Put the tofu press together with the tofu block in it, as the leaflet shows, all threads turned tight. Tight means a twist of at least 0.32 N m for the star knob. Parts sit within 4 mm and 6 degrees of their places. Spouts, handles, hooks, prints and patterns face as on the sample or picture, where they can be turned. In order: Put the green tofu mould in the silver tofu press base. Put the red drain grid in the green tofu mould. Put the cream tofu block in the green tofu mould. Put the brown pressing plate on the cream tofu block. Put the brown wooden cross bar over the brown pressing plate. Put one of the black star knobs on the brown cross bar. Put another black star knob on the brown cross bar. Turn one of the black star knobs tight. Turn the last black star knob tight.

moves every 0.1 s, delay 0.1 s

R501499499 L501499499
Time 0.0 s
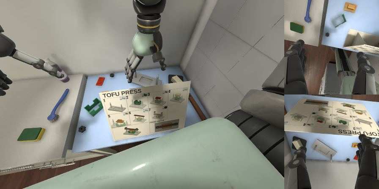C556 R506566321500600500405500469126t500425645i523574647m500574647r477574647e581486304 L416556300499600500595501532126t500576645i523426647m500426647r477426647e392484228

hold
L500499498
L498498498501499500500
L497497497501498500500
L496496496501498501500
L494496496501497501500e502498493
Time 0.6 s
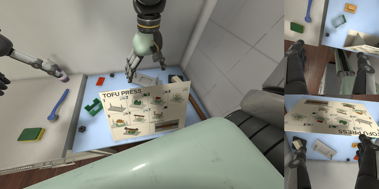C556 R506566321500600500405500469126t500425645i523574647m500574647r477574647e581486304 L415555300499600501594500533126t500576645i523426647m500426647r477426647e391484227

L493495495502496500500e501498491
L492493494502496500500e500499489
L490493494503495501500e500499489
L489493493503495501500e500499487
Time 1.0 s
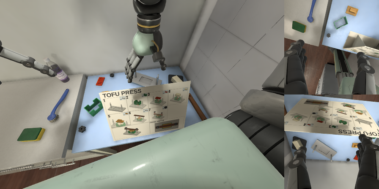C556 R506566321500600500405500469126t500425645i523574647m500574647r477574647e581486304 L411553298499600503593500538126t500576645i523426647m500426647r477426647e391483222

L488492492503494500500e499499485
L487491491503494500500e499500484
L486491490504493500500e500501482
L486491489504492500500e500502480
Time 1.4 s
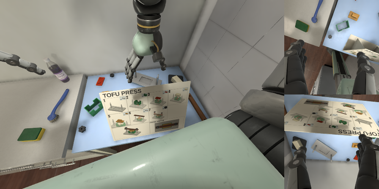C556 R506566321500600500405500469126t500425645i523574647m500574647r477574647e581486304 L405550295498600508588498547126t500576645i523426647m500426647r477426647e391484213

L485490488504492500500e499502479
L484491487505492500500e499503478
L484492486505492499500e499504477
L484492485505491498500e499506476
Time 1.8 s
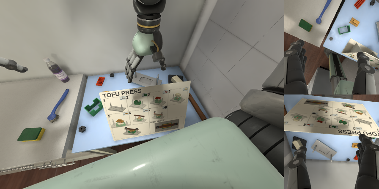C556 R506566321500600500405500469126t500425645i523574647m500574647r477574647e581486304 L399547291497599514583494556126t500576645i523426647m500426647r477426647e390485206

L485492485505491498500e499507476
R501500499 L485493484505491498500e499508476
L485493483506491497500e498510475
L486495483506491496500e497512474
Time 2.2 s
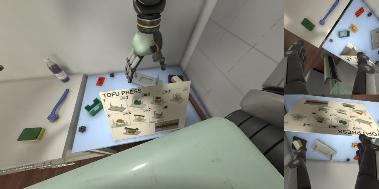C556 R506566321500600500405500469126t500425645i523574647m500574647r477574647e581486304 L391543285498598522574487566126t500576645i523426647m500426647r477426647e390488194

L487496483506491496500e498514475
L487497483506491496500e498516475
L488499483506491495500e497517476
L490500484506492494500e496519476
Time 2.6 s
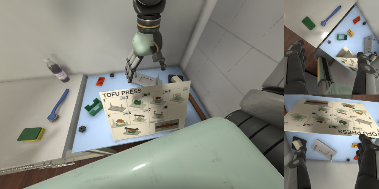C556 R506566321500600500405500469126t500425645i523574647m500574647r477574647e581486304 L385542278501595531563475573126t500576645i523426647m500426647r477426647e388495183

L492501485506492494500e496521478
L492503486507492493500e495524479
L494504488507493493500e494525480
L496505490506494493500e494525483
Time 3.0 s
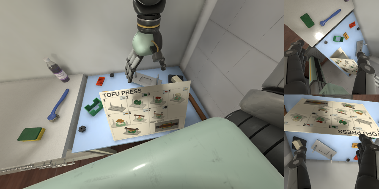C556 R506566321500600500405500469126t500425645i523574647m500574647r477574647e581486304 L380543272506591541551462577126t500576645i523426647m500426647r477426647e386505172

L497506491506495492500e494526485
L499507493506496492500e493528487
L501507496506497492500e492528490
L503508498506498492500e491530493
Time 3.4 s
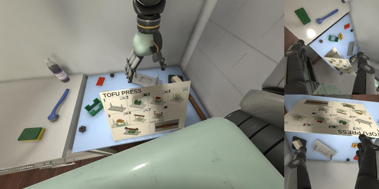C556 R506566321500600500405500469126t500425645i523574647m500574647r477574647e581486305 L379546268513585550540449576126t500576645i523426647m500426647r477426647e383517165

L504507500506499493500e491529496
L506507501505500494500e491528497
L508507503505501494500e490528500
L509506506505501495500e489528502
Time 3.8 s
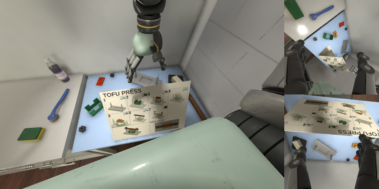C556 R506566321500600500405500469126t500425645i523574647m500574647r477574647e581486304 L380549269522579558532438572126t500576645i523426647m500426647r477426647e380530163

L510505508505502496500e489526505
L512505508505503496500e489526508
L514504509505504496500e489525511
L515502511504504497500e489519513
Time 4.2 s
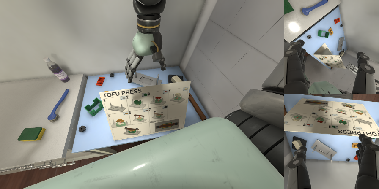C556 R506566321500600500405500469126t500425645i523574647m500574647r477574647e581486304 L384553273530571564529430565126t500576645i523426647m500426647r477426647e374544166

L517501512504505498500e489517515
L518500512504505499500e489516515
L519499511503505499500e488514517
L519498511503505500500e488511517
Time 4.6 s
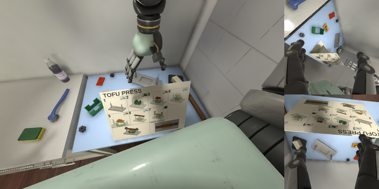C556 R506566321500600500405500469126t500425645i523574647m500574647r477574647e581486304 L390553278536567565531426559126t500576645i523426647m500426647r477426647e371550171

L519496511503505501500e490507518
L520496511503506502500e490505520
L520495510502506502500e491501520
L519495509502505503500e492498517
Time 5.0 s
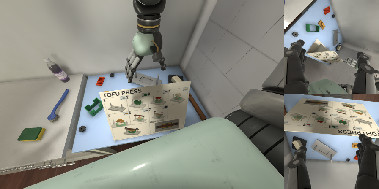C556 R506566321500600500405500469126t500425645i523574647m500574647r477574647e581486304 L399552283541564565537424553126t500576645i523426647m500426647r477426647e365553181

L519495508502504504500e493497518
L519495507502504504500e493496517
L518494506502504504500e494494516
L517495506501503505500
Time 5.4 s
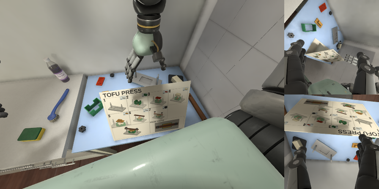C556 R506566321500600500405500469126t500425645i523574647m500574647r477574647e581486304 L406550287542565564543424549126t500576645i523426647m500426647r477426647e363552186

L517495506499502504500
L518496508495500502500
L517498512489496499500e498466524
L515500515484491496500e499460525
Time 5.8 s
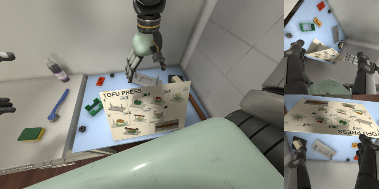C556 R506566321500600500405500469126t500425645i523574647m500574647r477574647e581486304 L413549290540569561549428549126t500576645i523426647m500426647r477426647e361546193

L512502517480485494500e503454527
L510506517479483493500e505459529
L508508516480482493500e507464528
L507509516480481494500e510463528
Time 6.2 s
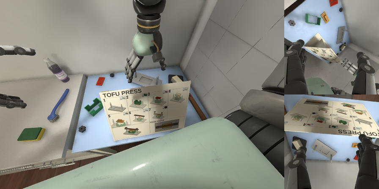C556 R506566321500600500405500469126t500425645i523574647m500574647r477574647e581486304 L418551298536581546528444578126t500576645i523426647m500426647r477426647e362524207

L506509516481480495500e512465528
L506509515482480497500e513469528
L505510514483480498500e514472528
L504510514484480499500e515474527
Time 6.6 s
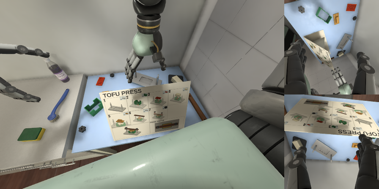C556 R506566321500600500405500469126t500425645i523574647m500574647r477574647e581486304 L419555304531589533503465594126t500576645i523426647m500426647r477426647e367514216

L504509513486480500500e516476526
L503510512487480501500e517478525
L502509511489481501500e517481524
L501509511490481502500e517483523
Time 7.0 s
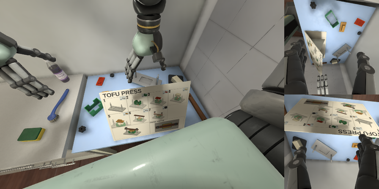C556 R506566321500600500405500469126t500425645i523574647m500574647r477574647e581486304 L420560310522596519471488595126t500576645i523426647m500426647r477426647e375501229

L501508510490482503500e518484523
L501508509491483503500e518486522
L501507509493484504500e517488519
L500506508494485504500e517489518
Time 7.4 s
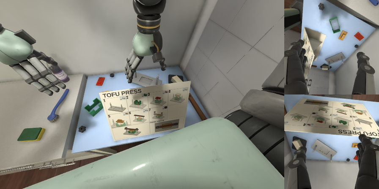C556 R506566321500600500405500469126t500425645i523574647m500574647r477574647e581486304 L420564314516598511449499586126t500576645i523426647m500426647r477426647e381496236

L500506507495486504500e516490517
L500505507495487504500e515492516
L500505506496488503500e514493515
L500504505497489503500e513494512
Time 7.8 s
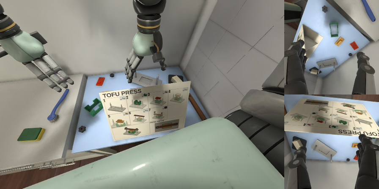C556 R506566321500600500405500469126t500425645i523574647m500574647r477574647e581486304 L419567318508600505432502573126t500576645i523426647m500426647r477426647e388492243

L500503504498491503500e512495511
L500502503498492503500e511496511
L500502503498493503500
L499502502499494502500
